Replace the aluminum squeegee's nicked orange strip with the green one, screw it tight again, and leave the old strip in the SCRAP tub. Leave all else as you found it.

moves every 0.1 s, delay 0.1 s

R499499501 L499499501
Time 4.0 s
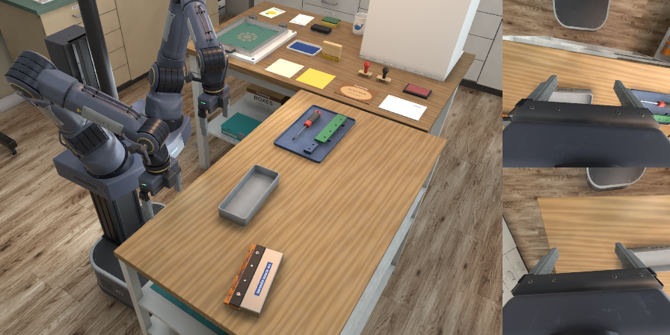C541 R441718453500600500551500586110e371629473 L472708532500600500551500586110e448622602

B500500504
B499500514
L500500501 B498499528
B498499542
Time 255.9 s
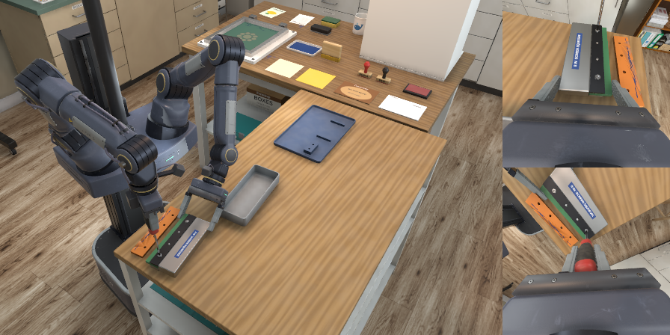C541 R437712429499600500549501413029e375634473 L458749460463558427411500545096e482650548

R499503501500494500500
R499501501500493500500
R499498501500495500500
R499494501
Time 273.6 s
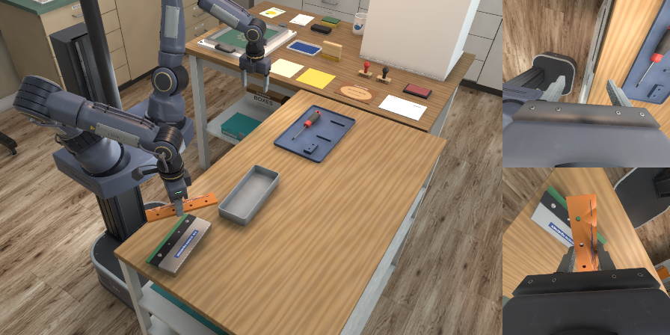C541 R454724457500600500459500591041e383639462 L503718612500600501591500458080e432623627

B497498580
B496498582
B496498583
B496498584
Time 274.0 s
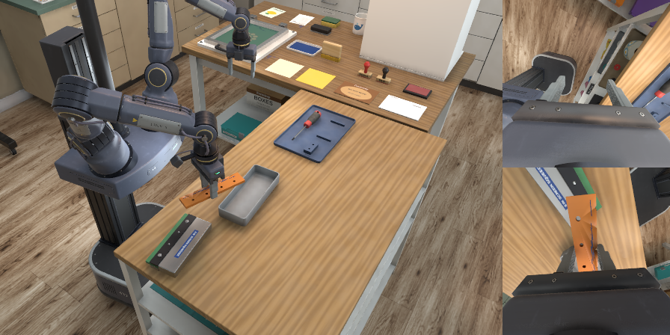C541 R475724476500600500439500579041e405639465 L488718638500600501598500480080e415623637

B497499580
B497499574
B497499570
B497498562
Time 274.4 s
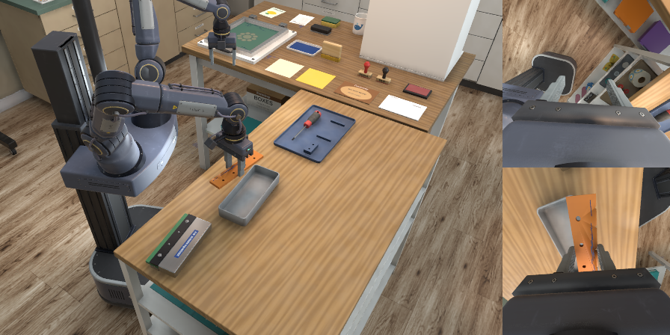C541 R490724496500600500424500566041e421639470 L470718657500600501600500500080e402623641

B498498552
B498499543
B499500532
B499500521
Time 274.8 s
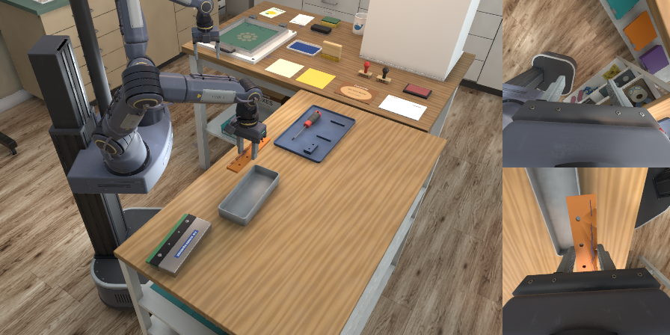C541 R499724515500600500414500552041e436639478 L452718671500600501599500517080e387623643

B500500510
hold
hold
hold
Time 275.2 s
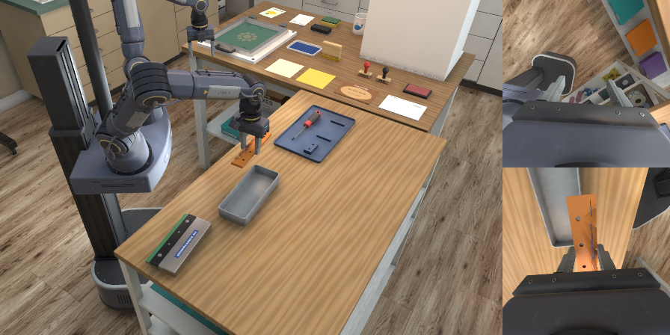C541 R501724519500600500413500549041e438639479 L449718673500600501598500519080e385623643

hold
R497499496
R493500490
R483503475
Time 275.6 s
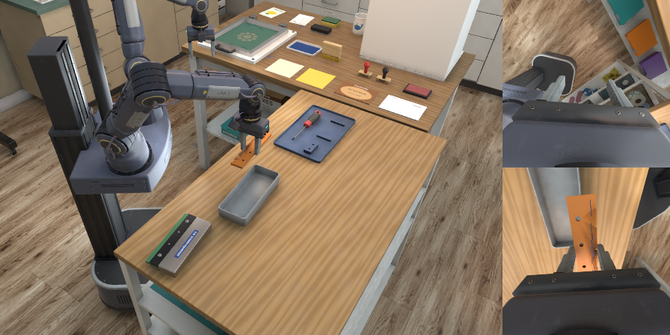C541 R500724517500600500413500549041e436638479 L449718673500600501598500519080e385623643

R474505460500499500500
R469507447
R470509444
R480509454
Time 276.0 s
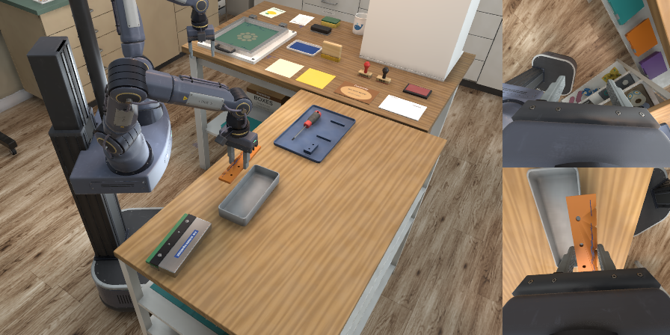C541 R488727498500600501413500549041e422633475 L449718673500600501598500519080e385623643

R491508468499499500500
R498505485
hold
R499499500
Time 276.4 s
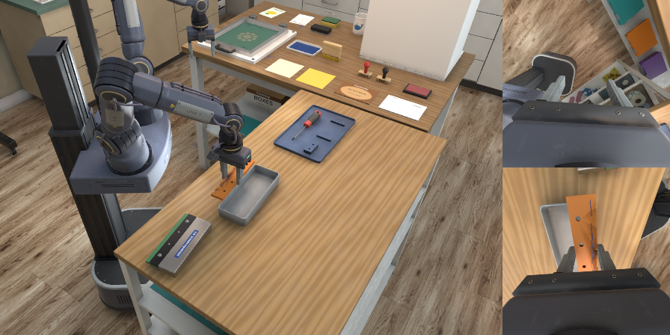C541 R486730489500600500412500548041e419633474 L449718673500600501598500519080e386623644

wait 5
R499499501
hold
hold
hold
R501499500
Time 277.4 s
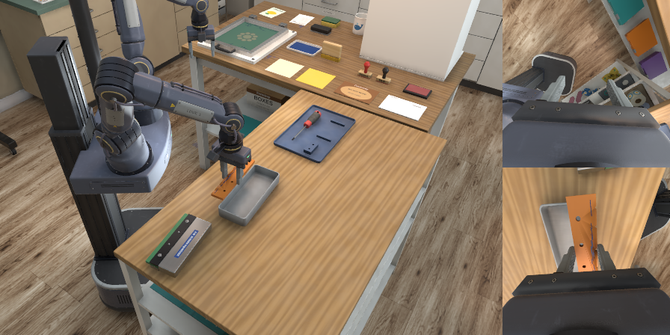C541 R486730490500600500412500548041e419633474 L449718673500600501598500519080e386623644

R505501500
R515506500500501500500
R523512500
R526519500
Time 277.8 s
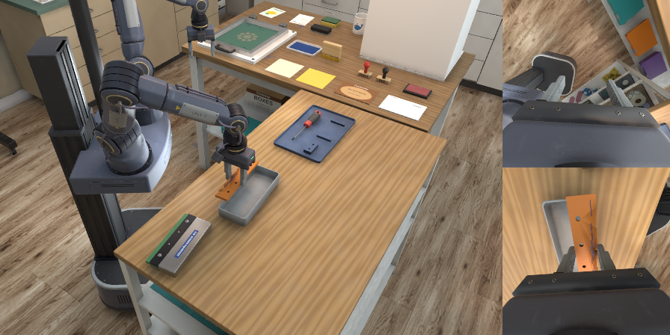C541 R492732490499600500413500549041e426637472 L449718673500600501598500519080e386623644

R523523500500501499500
R515521500
R506517500
R501516500
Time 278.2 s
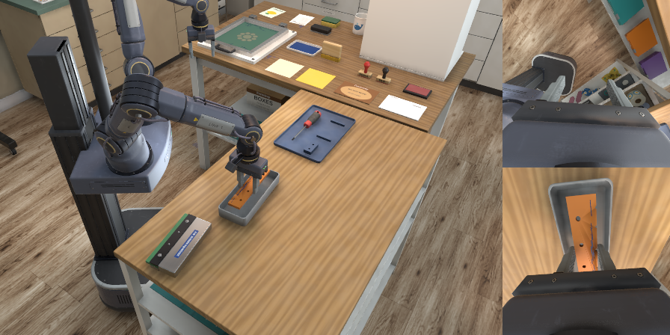C541 R499740489500600500413500549041e433642470 L449718673500600501598500519080e385623643

R499518500e508510494
R499519500
R499518500
R499511500
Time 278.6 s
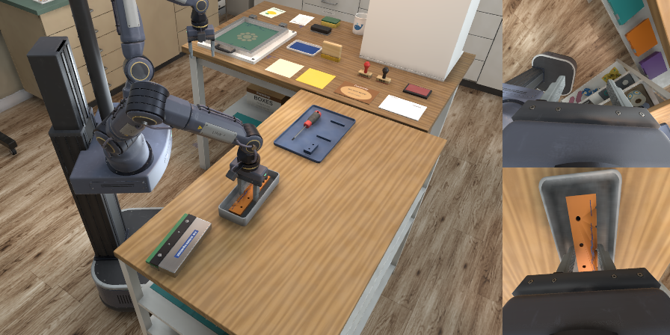C541 R499749489500600500413500549041e438646468 L449718673500600501598500519080e385623643

R499505500500500500510
R499501500500500500508
hold
hold
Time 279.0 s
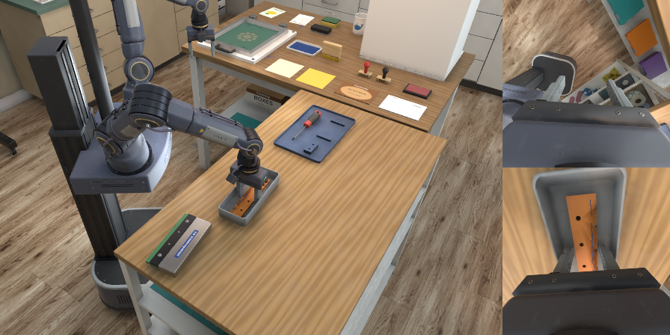C541 R499751489500600500413500549051e438647468 L449718673500600501598500519080e385623643

hold
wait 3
R499492500
R499483500
R499473500
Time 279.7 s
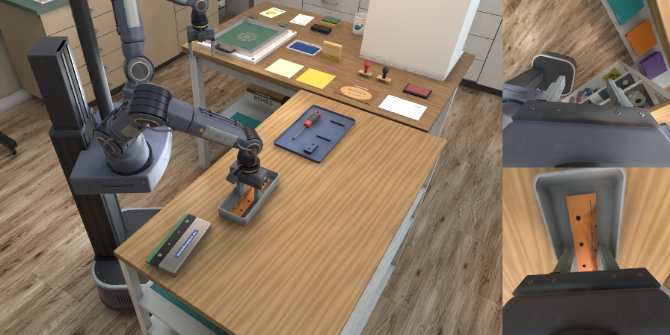C541 R499749490500600500413500549049e437646469 L449718673500600501598500519080e386623644

R499469500
R497470498
R493473494500499500540
R481473482500499500540
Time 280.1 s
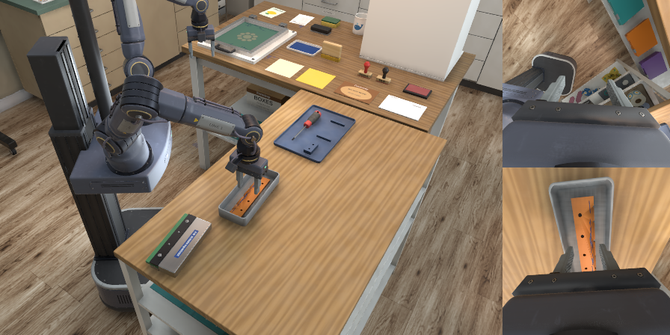C541 R499738489500600500413500549049e433642470 L449718673500600501598500519080e386623644

R469472471501499500540
R457477459501499500540
R450485452500498500537
R446493448
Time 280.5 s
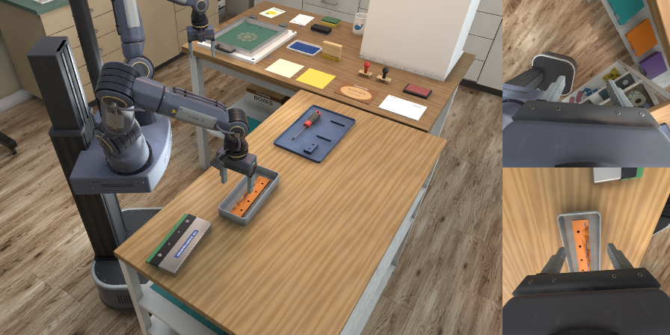C541 R485727476501600501412500548089e413631473 L449718673500600501598500519080e386623644

R446499449
R447505449500499501500
R449511451500498501500
R457518459500498500500
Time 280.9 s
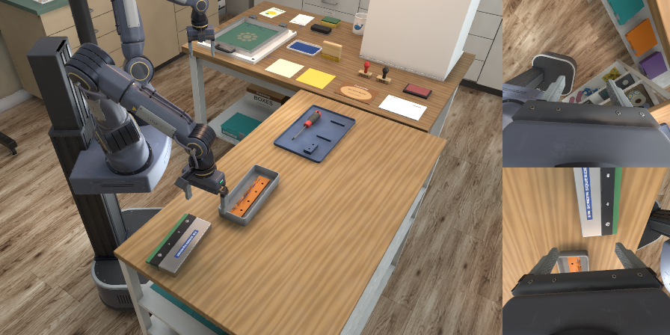C541 R466727458500600500411500547110e403627479 L449718673500600501598500519080e386623644

R466521468
R480517482499499500500
R492511492
R498505498500499501500
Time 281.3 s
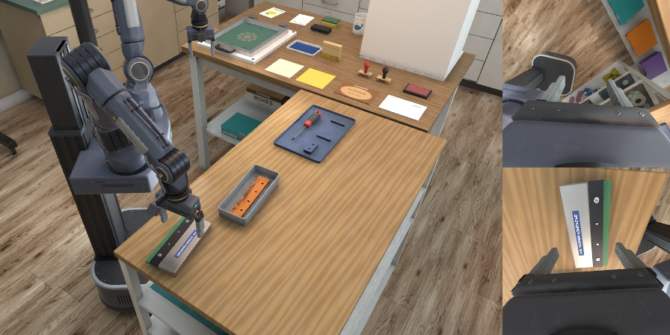C541 R451735444500600500410500545110e402627478 L449718672500600501598500519080e386623644

hold
hold
hold
hold
R498500500
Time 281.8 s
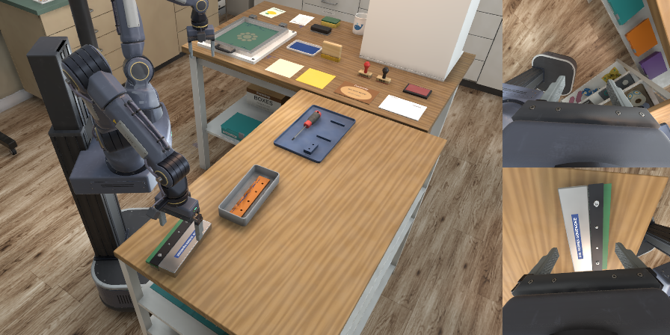C541 R451736444499600501410499544110e402628477 L449718673500600501598500519080e386623644

R497502499499500499500
R495508498
R494515498
R495522499
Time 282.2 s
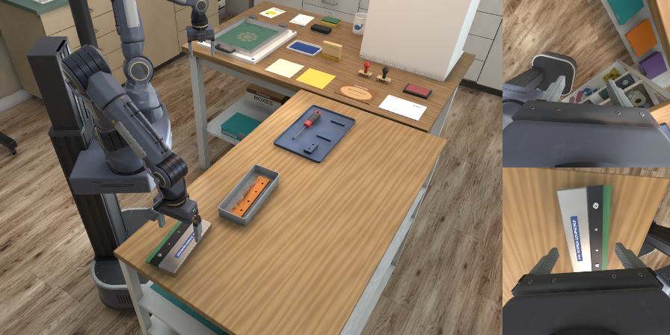C541 R450738443500600500410500544110e402628477 L449718673500600501598500519080e386623644

R498526500500501500500
R499523500
R499517500
R499510500
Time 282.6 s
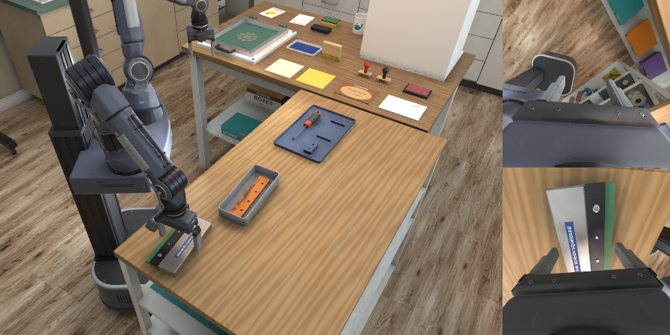C541 R449749443500600500411500545110e405632471 L449718672500600501598500519080e386623644

R500505500499500500477
hold
R499500501
R499500500
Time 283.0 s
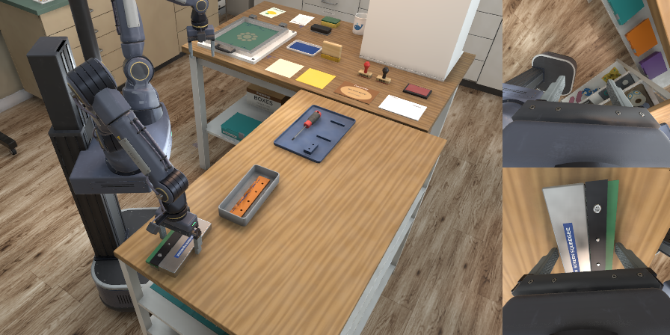C541 R449750443500600499411500545102e406632470 L449718673500600501598500519080e386623644

R499501500
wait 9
R500499499
R501495499
R507486496
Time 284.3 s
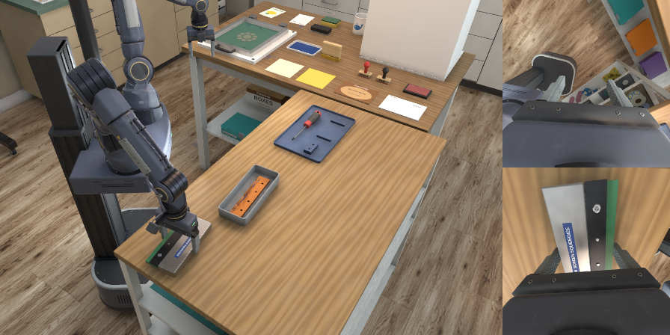C541 R449750443500600499411500545096e406632470 L449718673500600501598500519080e386623644

R514477492e496498502
R524475487500499499500
R532478482500498499500
R539483479500497500500
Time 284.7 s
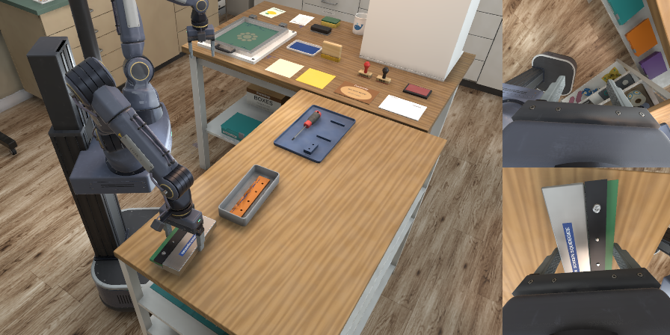C541 R455744439500600499410500545096e405632470 L449718673500600501598500519080e386623644

R542487478500497500500
R542492478
R542495478500498499500
R542497477500498499500
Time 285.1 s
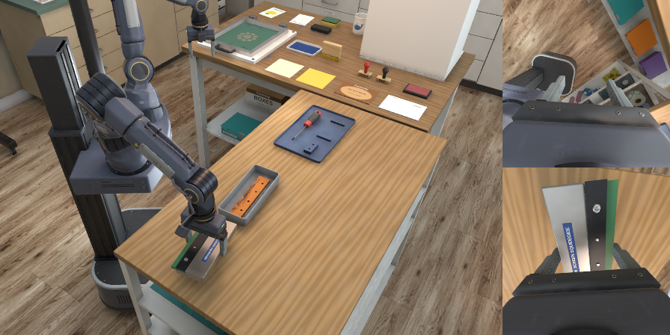C541 R472739430500600500409500541096e413639462 L449718672500600501598500519080e386623644

R541499477500497499500
R541502478
R540505478499498499500
R537509480499498500500
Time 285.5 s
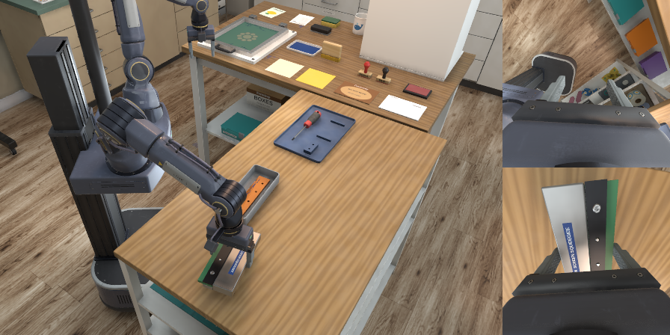C541 R489740421500600501408500538096e425652455 L449718672500600501598500519080e386623644

R531511483500498500500
R521511489
R510508494
R503502498499500499500
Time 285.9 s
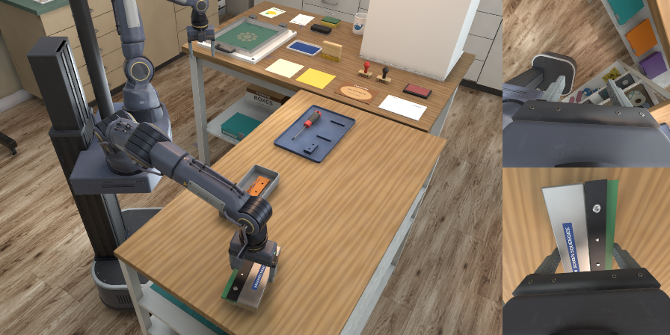C541 R503745414500600501407499536096e438666452 L449718672500600501598500519080e385623643

R500498500
hold
hold
hold
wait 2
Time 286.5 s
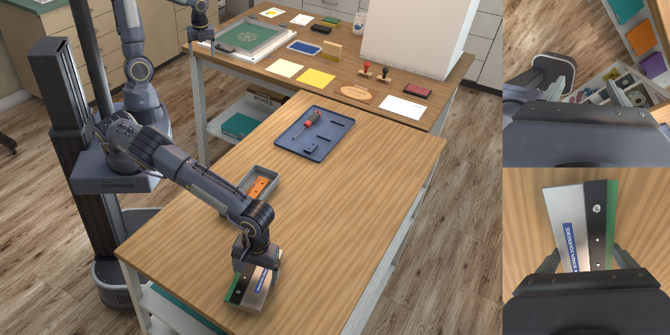C541 R504747413500600500407500536096e438667452 L449718672500600501598500519080e385623643

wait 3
R499499501
R499502501
R499506502
R499506502
R499504502
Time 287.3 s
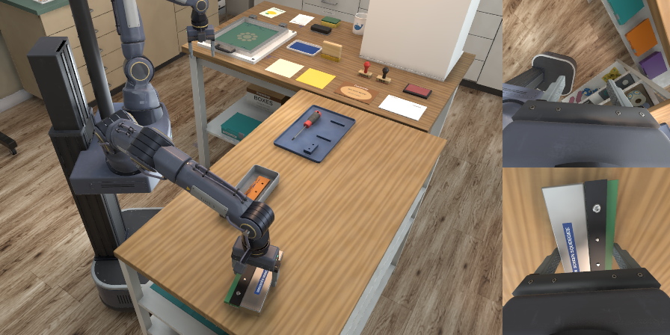C541 R504749413500600500407500536096e439668452 L449718672500600501598500519080e385623643

R499500501499500500513
R499498501500500500500
hold
hold
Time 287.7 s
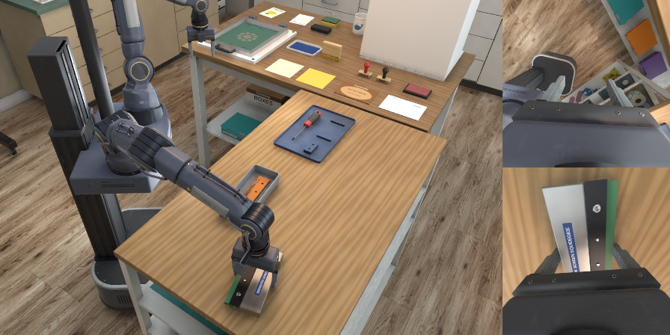C541 R504750413500600500407500536096e439668452 L449718672500600501598500519080e385623643

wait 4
R499499501
hold
hold
hold
R499491501
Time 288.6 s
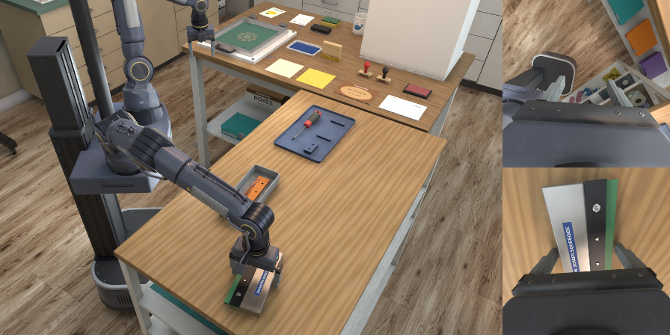C541 R504750414500600500407500536109e439668452 L449718672500600501598500519080e386623644

R499483501
R499475501
R497472501
R492467505
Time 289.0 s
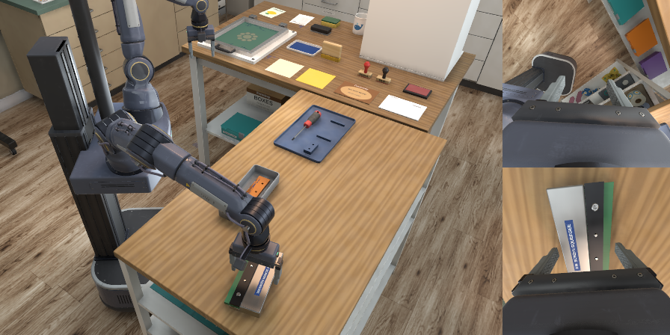C541 R504743414500600500407500536109e438664453 L449718672500600501598500519080e386623644

R484464511
R469460522
R456458531
R448461536e449448525
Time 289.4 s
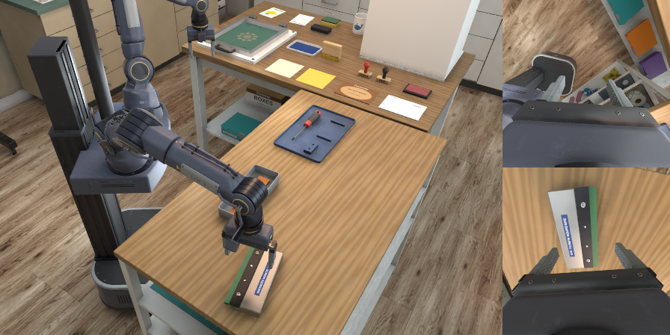C541 R495728420500600500407500536109e425648459 L449718672500600501598500519080e385623643

R450469535e453457528
R459480528
R473488519
R487495509
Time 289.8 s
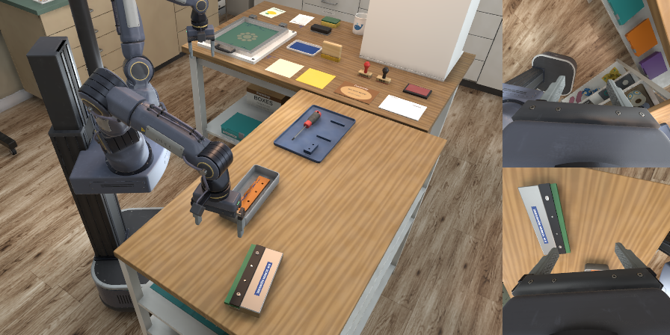C541 R477717432501600499407501536109e410634469 L449718673500600501598500519080e386623644

R494497503
R498499501
hold
hold
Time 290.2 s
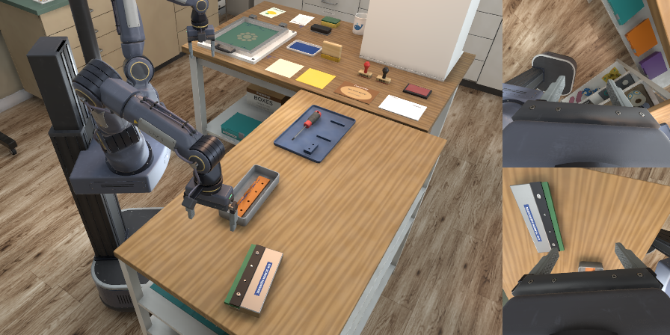C541 R475716434500600500407500536109e409633470 L449718673500600501598500519080e386623644

hold
hold
hold
hold
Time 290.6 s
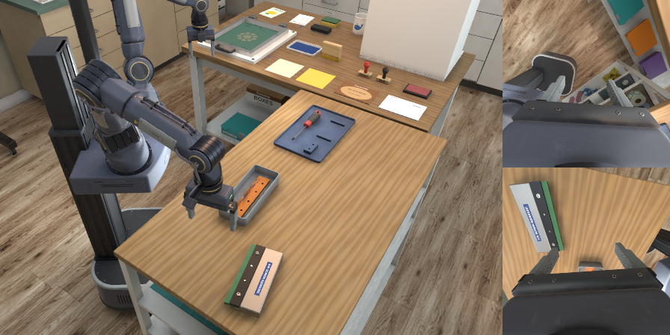C541 R475716434500600500407500536109e409633470 L449718673500600501598500519080e386623644

hold
hold
hold
hold
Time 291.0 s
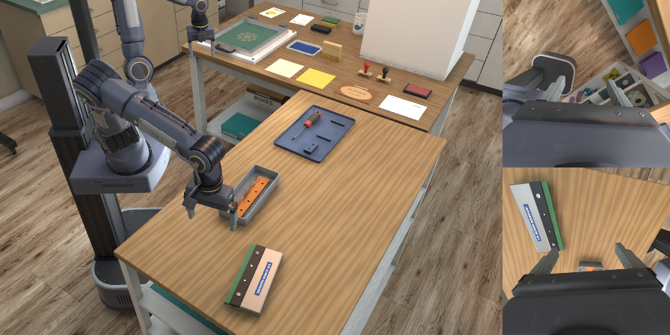C541 R475716434500600500407500536109e409633470 L449718673500600501598500519080e386623644

done
